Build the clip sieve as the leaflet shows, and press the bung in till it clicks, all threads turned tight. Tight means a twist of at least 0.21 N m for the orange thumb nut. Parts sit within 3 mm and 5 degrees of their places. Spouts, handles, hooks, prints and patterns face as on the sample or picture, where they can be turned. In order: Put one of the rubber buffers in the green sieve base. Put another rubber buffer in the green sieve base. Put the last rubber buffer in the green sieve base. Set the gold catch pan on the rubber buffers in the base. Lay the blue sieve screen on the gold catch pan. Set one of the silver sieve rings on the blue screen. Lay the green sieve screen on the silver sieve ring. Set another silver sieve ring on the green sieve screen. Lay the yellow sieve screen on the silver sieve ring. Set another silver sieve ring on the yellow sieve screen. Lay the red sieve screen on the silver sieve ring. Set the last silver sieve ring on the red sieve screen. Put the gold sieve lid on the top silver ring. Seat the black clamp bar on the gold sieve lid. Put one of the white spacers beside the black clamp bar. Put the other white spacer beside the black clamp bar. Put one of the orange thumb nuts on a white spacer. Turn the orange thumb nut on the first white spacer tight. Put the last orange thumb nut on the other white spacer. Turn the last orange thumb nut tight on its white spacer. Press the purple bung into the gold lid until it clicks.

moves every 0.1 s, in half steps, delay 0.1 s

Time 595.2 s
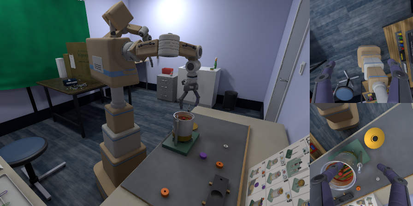C522 R551594467499600500592501540082t500447646i500546647e514506433 L480558636500600500563500422126t500575646i500426647e426475643

R508580544502486498500t500508500i500490500
R514576545500486498500t500508500i500495500
R519574555500488498500t500508500i500496500
R521564555500490498500t500508500
R521558549500494498500t500501500i500494499
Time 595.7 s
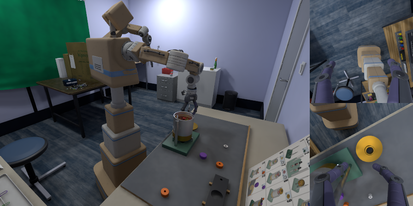C522 R556616481499600500587500549059t500460646i500536647e525524442 L480558636500600500563500422126t500575646i500426647e426475643

R514546537500496498500t500505499i500488498
R507534524t500502500i500497500
R503522512t500503500i500504500
R498514502
R498506500i500504500
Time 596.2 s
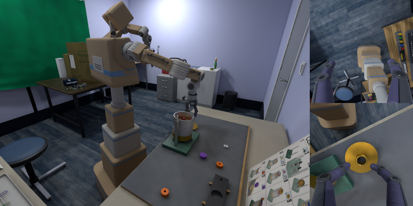C522 R560627489500600500586500551050t500465646i500531646e530535451 L480558636500600500563500422126t500575646i500426647e426475643

hold
hold
hold
R496508498
R496520498
R498526500
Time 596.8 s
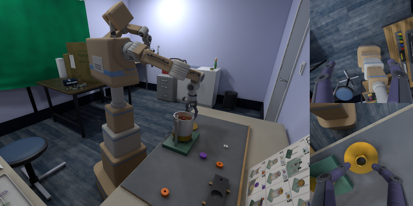C522 R560629489500600500586500551052t500465646i500533646e529536451 L480558636500600500563500422126t500575646i500426647e426475643

R498526502
R496522502
R496514500
R496506500
hold
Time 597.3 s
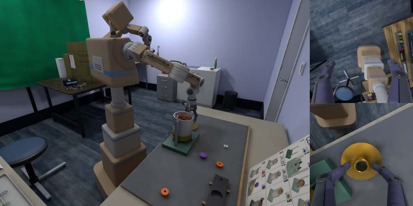C522 R560636489500600500586500551052t500465646i500533646e529540453 L480558636500600500563500422126t500575646i500426647e426475643

hold
hold
Rt500512500i500489500
hold
Rt500512500i500488500
Rt500501500i500498500
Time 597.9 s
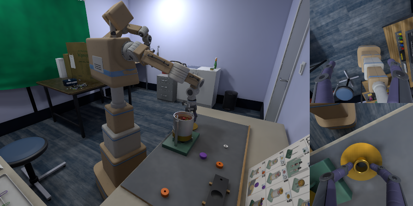C522 R560636489500600500586500551037t500473646i500527646e529540453 L480558636500600500563500422126t500575646i500426647e426475643

Rt500506498i500491497
Rt500512496i500482494
Rt500516494i500477491
Ri500478492
R496488502t500516494i500477492
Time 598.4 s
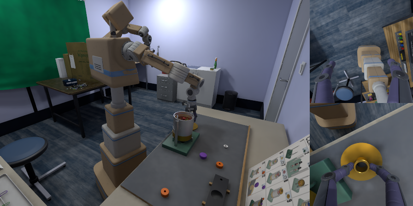C522 R560636489500600500586500551034t500475646i500526646e529540453 L480558636500600500563500422126t500575646i500426647e426475643

R496476506500498500500t500516495
R497458514500494500500
R495440526500490500500
R496428538500486500500e519476517
R495418548500482500500e525468527
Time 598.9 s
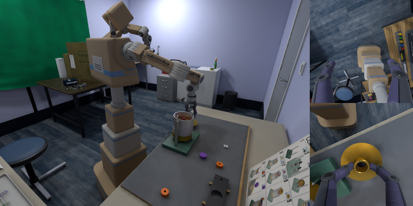C522 R560628492500600500584500555034t500475646i500526646e530537453 L480558636500600500563500422126t500575646i500426647e426475643

R493416554500482500500e528460531
R491416559500482500500e532446538
R493412556500480502500e532432542
R497408552500480502500e528420545 Le504502498
R496408546500482500500e520418543 Le502502498
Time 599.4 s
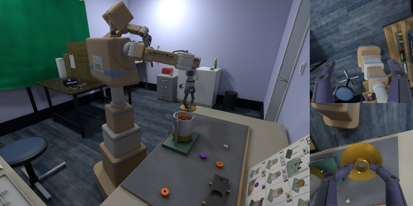C522 R558606507500600501573500569034t500475646i500526646e537524460 L480558636500600500563500422126t500575646i500426647e426474643

R498404544500482500500e512414541
R498410538500484500500e506424538
R500418534500486500500e502432538
R497436528500488500500e500446534
R497450522500490500500e497458526
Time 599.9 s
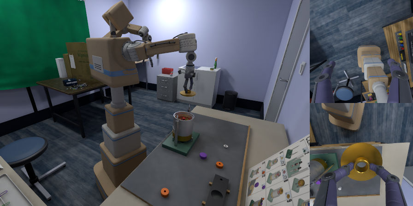C522 R558583517500600500561500579034t500475646i500526646e540503469 L480558636500600500563500422126t500575646i500426647e426474643

R497468512e497470520
R498484506e501490514
Re503500510
hold
hold
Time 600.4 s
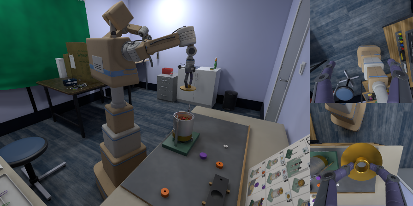C522 R559577521500600500557500582034t500475646i500526646e539496473 L480558636500600500563500422126t500575646i500426647e426474643

B499499500
B495495502
B489489504
B483482505
B479477506
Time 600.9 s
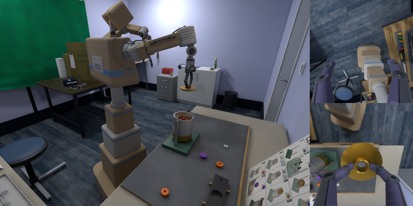C522 R559577519500600500557500582034t500475646i500526646e539496470 L479558634500600500563500422126t500575646i500426647e425474640

B475473508
B470468510
B467464510
B463460511
B462459512
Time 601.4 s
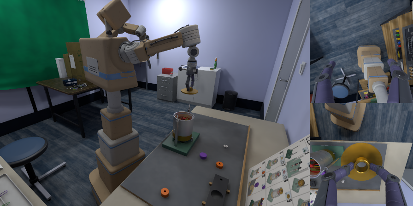C522 R558577499500600500554500584034t500475646i500526646e541496447 L475558611500600500566500425126t500575646i500426647e420474612

B461459512
B460457513
B461457513
B462459512
B465462510
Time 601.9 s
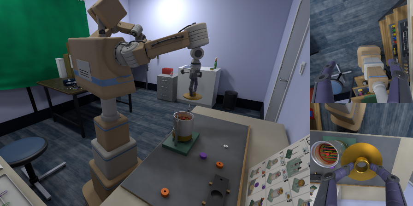C522 R558577473500600500550500587034t500475646i500526646e543496422 L470558581500600500569500428126t500575646i500426647e415474580

B468466510
B471470509
B475473508
B480478506
B486485504
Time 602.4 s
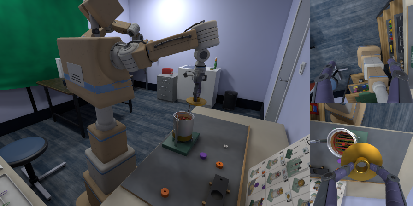C522 R559577455500600500547500588034t500475646i500526646e546496404 L467558560500600500572500430126t500575646i500426647e412474558

B491491503
hold
hold
hold
hold
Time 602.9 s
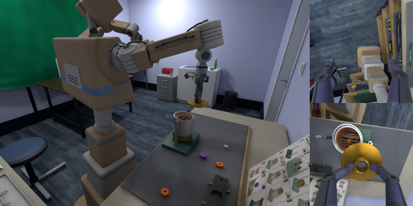C522 R559577452500600500546500589034t500475646i500526646e546496401 L466558556500600500572500431126t500575646i500426647e411474555

hold
hold
hold
hold
R486480497500498498500 L496498500
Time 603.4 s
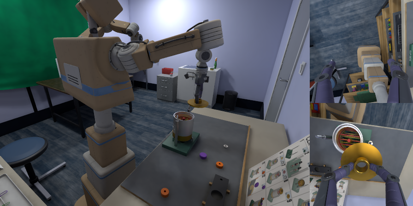C522 R559577451500600500546500589034t500475646i500526646e546496401 L466558555500600500572500431126t500575646i500426647e411474555

R476466493500496498500e490472495
R461470488500494500500e485462491
R447484487500494500500e487470489
R439506483500492500500e491484488
R439528483498490502500
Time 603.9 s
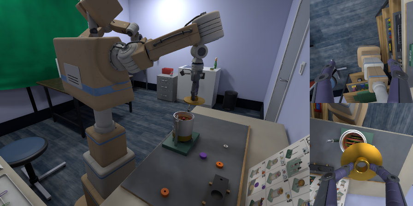C522 R552572449501600500542499591034t500475646i500526646e543490398 L466558555500600500572500431126t500575646i500426647e411474555

R447544487500488502500
R461550490500490500500
R474546493500494500500
R484536497500496502500
R492526498
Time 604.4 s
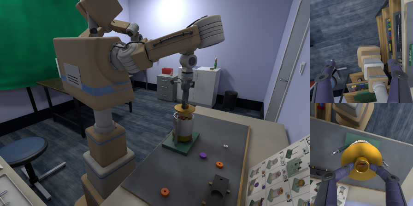C522 R540584446501600500534500594034t500475646i500526646e545494397 L466558555500600500572500431126t500575646i500426647e412474555

R496516498
R498504500
hold
hold
R498508500500500498500
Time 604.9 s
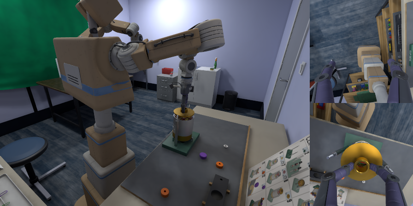C522 R540588446500600500534500594034t500475646i500526646e546497398 L466558555500600500572500431126t500575646i500426647e412474555

R498518500
R498518500
R498514500
R498506500
R496500500
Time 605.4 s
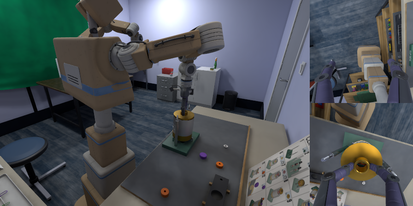C522 R540593446500600500534500594034t500475646i500526646e546499399 L466558555500600500572500431126t500575646i500426647e412474555

hold
hold
R498494498t500512497i500482495
R498490498t500504499i500494499
R496478500t500499500i500501500
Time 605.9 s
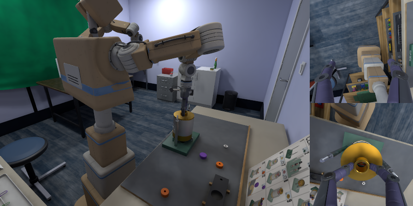C522 R540593446500600500534500594035t500475646i500526646e546499399 L466558555500600500572500431126t500575646i500426647e412474555

R496468500t500497500i500503500
R496476500t500495500i500504500
R496488500t500492500i500507500
Rt500494500i500505500
hold
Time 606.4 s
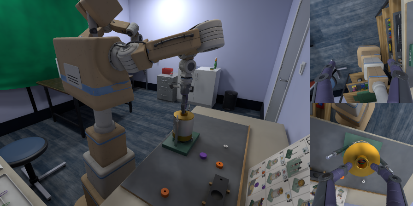C522 R540589446500600500534500594048t500468646i500532647e546497398 L466558555500600500572500431126t500575646i500426647e412474555

R500496500500498500500t500495500i500505500
R514484497500494500500t500493500i500507500
R534474494500490500500
R556486491500482500500
R571508484500474500500
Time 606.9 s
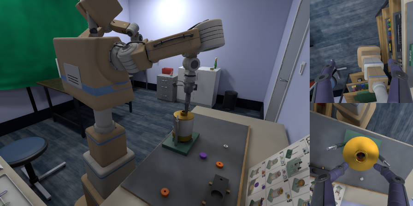C522 R546586445500600500528500596063t500460646i500539647e545497396 L466558555500600500572500431126t500575646i500426647e412474555

R567538474500470498500
R556562467500468498500
R542578460500468498500e507556486
R530588452500468498500e505566476
R519588445500468498500e499566472
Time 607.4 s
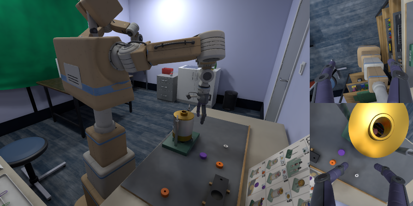C522 R561601437499600500500500600064t500459646i500540647e546505392 L466558555500600500572500431126t500575646i500426647e412474555

R511584435500468498500e492556464 Le504506498
R504570422502466498500e481546451
R501552410502464498500
R497532400500464498500
R492512396500464498500
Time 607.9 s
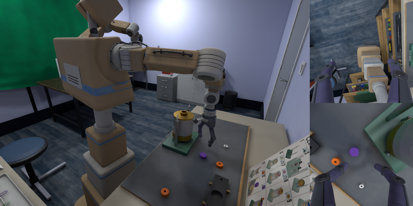C522 R565621414500600500465500594064t500459646i500540647e541519376 L466558555500600500572500431126t500575646i500426647e411474555

R486496393500464498500
R486488395500464498500
R487492397500464500500
R488500394498464500500
R488508394498464498500
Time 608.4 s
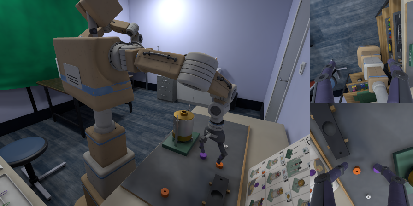C522 R562621387500600501439499579064t500459646i500540647e529520360 L466558555500600500572500431126t500575646i500426647e412475555

R488514394500466498500
R491516400500468500500e473504479
R491516410498472500500
R492514430498478498500
R493514448498484498500
